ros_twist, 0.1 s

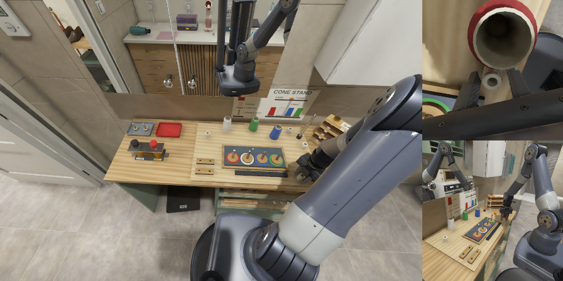R 404 -168 32, 0 1 -100, -77 -64 -1, 40. Base. Camera 13 170 718, 58 14 -80, 23 -97 0

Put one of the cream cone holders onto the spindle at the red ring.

twist: {linear: {x: 0.000, y: 0.000, z: 0.000}, angular: {x: 0.00, y: 0.00, z: 0.00}}
gripper: {position: 0.019}
cmd_vel: {linear: {x: 0.000, y: 0.000}, angular: {z: 0.00}}
